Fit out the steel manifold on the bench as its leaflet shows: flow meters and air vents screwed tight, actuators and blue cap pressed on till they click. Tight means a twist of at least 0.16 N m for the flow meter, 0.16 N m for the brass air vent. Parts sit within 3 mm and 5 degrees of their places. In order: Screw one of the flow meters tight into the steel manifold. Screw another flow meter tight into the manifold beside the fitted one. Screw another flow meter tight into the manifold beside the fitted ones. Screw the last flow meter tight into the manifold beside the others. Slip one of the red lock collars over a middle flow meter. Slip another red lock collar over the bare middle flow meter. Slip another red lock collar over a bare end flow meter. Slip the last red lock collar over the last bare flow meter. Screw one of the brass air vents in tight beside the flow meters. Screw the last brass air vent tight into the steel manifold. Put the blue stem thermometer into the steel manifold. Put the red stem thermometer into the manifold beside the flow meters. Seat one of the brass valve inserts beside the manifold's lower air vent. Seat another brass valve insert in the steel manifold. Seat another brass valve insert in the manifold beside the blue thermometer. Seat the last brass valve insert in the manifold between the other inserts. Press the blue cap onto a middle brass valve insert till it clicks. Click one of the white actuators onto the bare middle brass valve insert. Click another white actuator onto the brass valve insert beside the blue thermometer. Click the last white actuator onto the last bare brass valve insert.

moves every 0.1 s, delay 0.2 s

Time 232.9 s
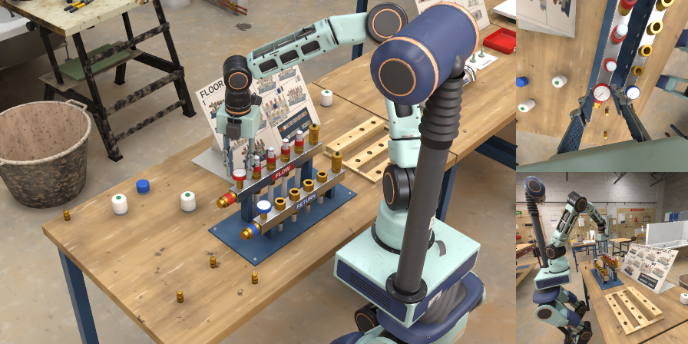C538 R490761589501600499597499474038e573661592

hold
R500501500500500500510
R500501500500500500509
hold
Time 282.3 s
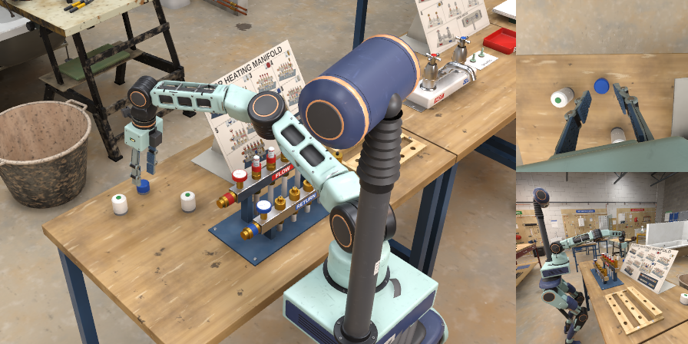C538 R419793624489599506551501586053e507717584

hold
hold
R500508501
R499516502500499500500
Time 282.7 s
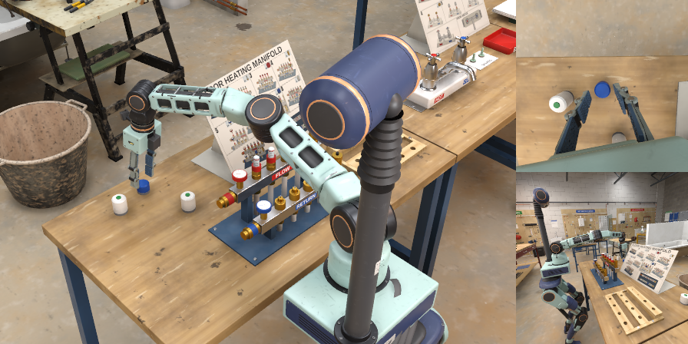C538 R419794624488599507551500586053e507718585

R499518501
R500514500
R501507500
hold
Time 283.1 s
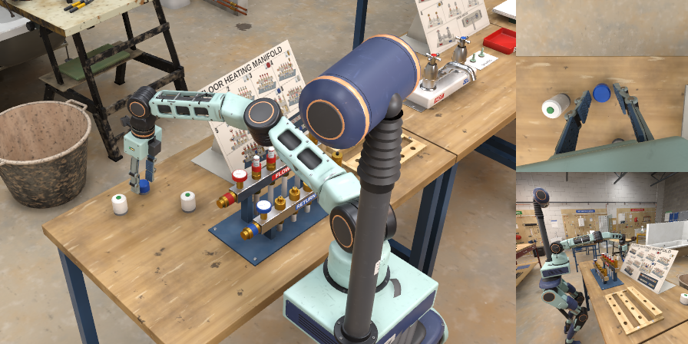C538 R418800625488599506550500587053e506721585

R500500500
R500500500501500500460
R500500500500500500460
R500500500500500500460
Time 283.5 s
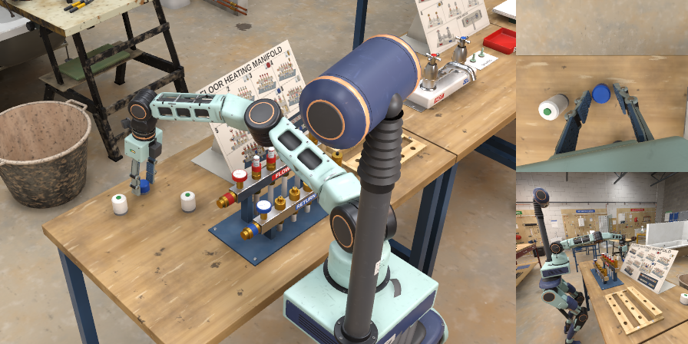C538 R419801625488599507550500587052e507721585

R499500500500500500460
R500500500500500500490
R500500500500500500490
R500500500500500500490
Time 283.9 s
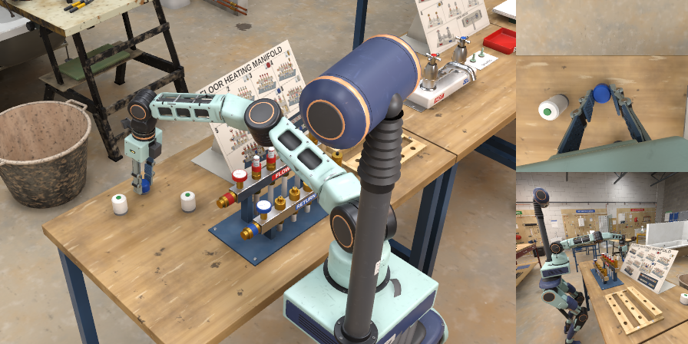C538 R419801625488599507550500587036e507721585

hold
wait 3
R501493500
R504484499
R514471498500499500500e519480508
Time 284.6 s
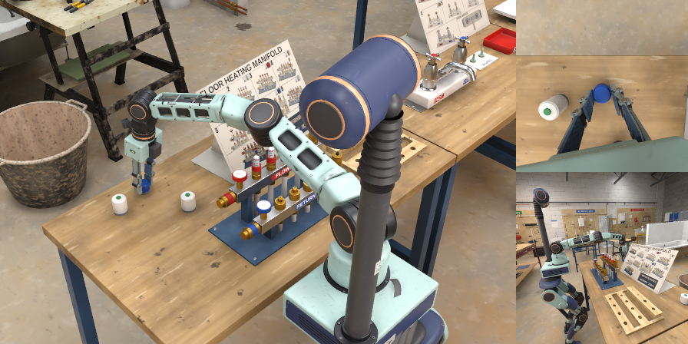C538 R419800625488599507550500587036e507720585

R524463495500498500500e531472512
R534459494499496500500e540467512
R539460493499495500500e544467510
R543462492499494499500e546468507
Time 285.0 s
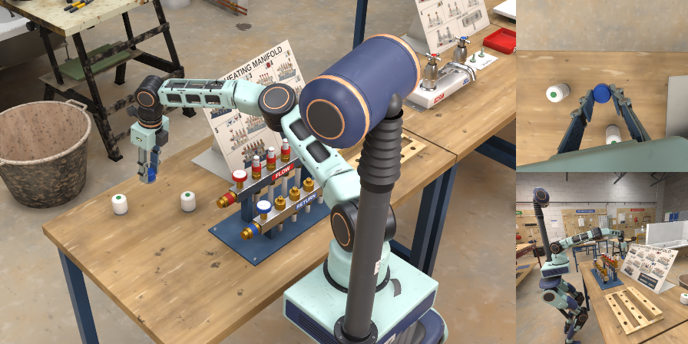C538 R428786623488599507547499588036e520709589

R545463491499493499500e547470503
R546466491499493499500e546473500
R547468491499494499500e546475497
R548469491498494499500e547477494
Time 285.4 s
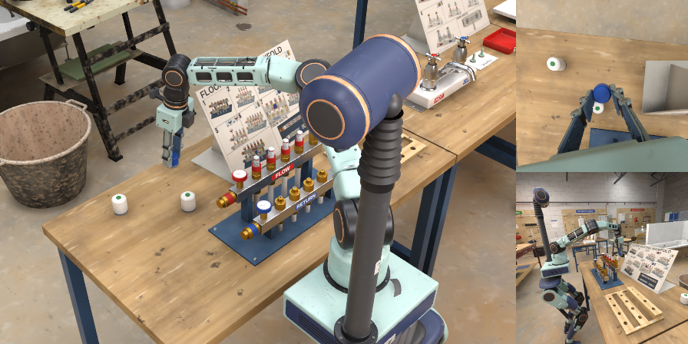C538 R447770619487599507539499592036e541695591

R550470491498493499500e547479491
R550472491499493499500e547482488
R550474491499493499500e546485486
R552475490499493499500e547487484
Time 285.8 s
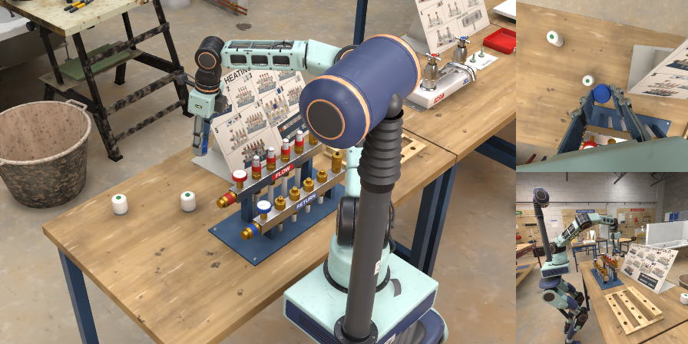C538 R469757615486599505530499595036e562685587

R552477490499493499500e547490483
R554480490499493499500e547494481
R555482490499493499500e547497479
R556486490499493499500e547501477
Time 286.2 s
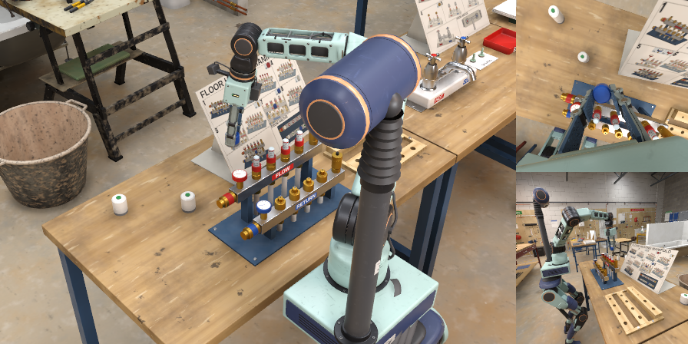C538 R491747611486599503520499598036e584680579

R555491490499494499500e546506477
R556498490499493499500
R556506490499493500500
R552520491499494500500
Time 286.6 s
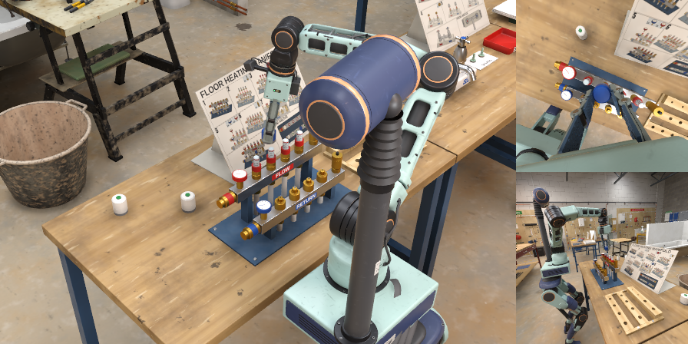C538 R515743606486599502510499599036e604682568

R543532493499494499500e536525484
R531542495499495499500e526526492
R519544497499497499500e517522497
R508535499e509514500
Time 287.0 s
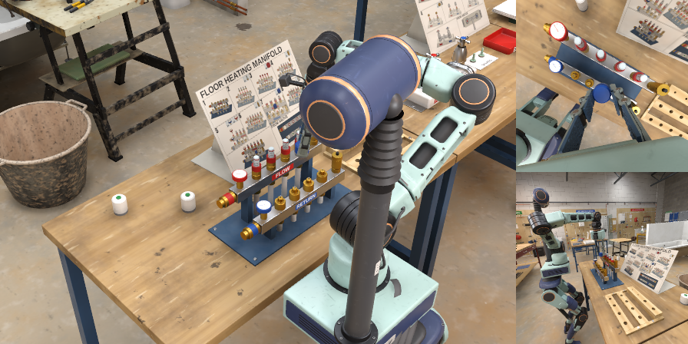C538 R534756603486599500501500600036e621692561

R503522500e505508501
R501510500501500500500
hold
hold
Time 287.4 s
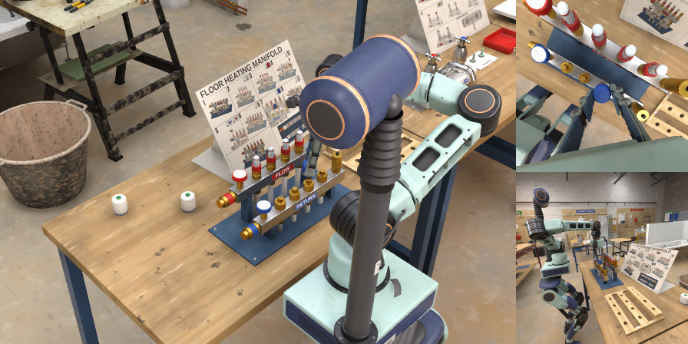C538 R537766603486599500500500600036e623697561

hold
R500504500
R501508499
R501508499
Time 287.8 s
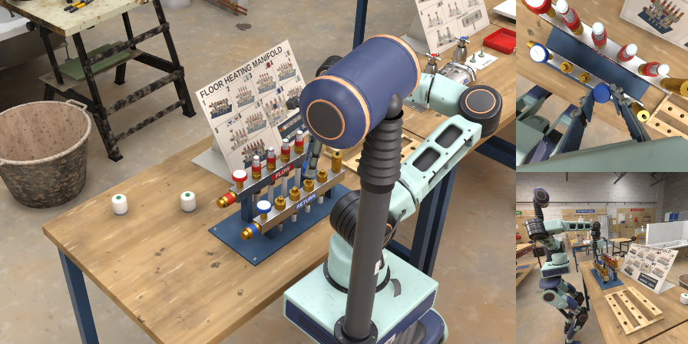C538 R537767603486599500500500600036e623697561

R500507499
R500509500
R500512500
R500514500
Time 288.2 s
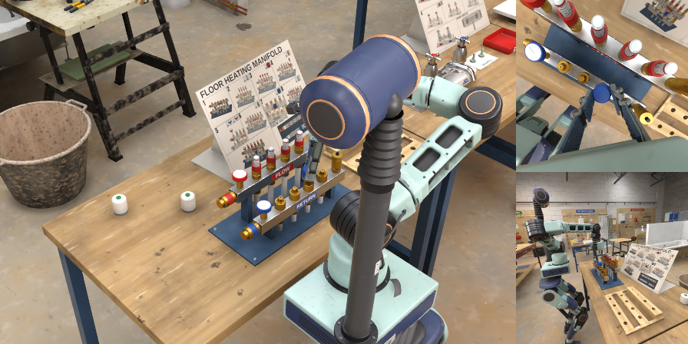C538 R537771602486599500500500600036e624698561

R500515500
R500512500e499506504
R500507500e500505503
Re500504502
